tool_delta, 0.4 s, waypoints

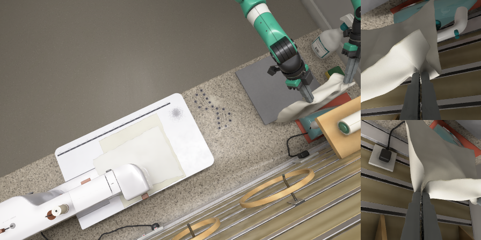R 457 882 269, 61 68 -41, 56 0 83, 2. L 623 912 349, 7 70 -71, 99 0 10, 2. Base. Camera 1944, 0 98 21, 100 0 0

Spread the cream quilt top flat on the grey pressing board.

R496494504500502500501 L495501506500501500502
